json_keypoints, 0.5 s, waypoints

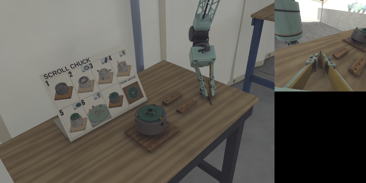R 36 -567 886, 54 62 -57, 76 -65 0, 17. Camera 922 -4 1597, -52 -65 -56, -75 66 -8
{"arm": {"points": [-28.8, -642.0, 954.1, 22.0, -555.1, 886.2, 50.1, -579.4, 886.3]}}

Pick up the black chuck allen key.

{"arm": {"points": [-28.4, -641.3, 952.9, 28.4, -560.7, 883.8, 43.5, -573.8, 883.8]}}
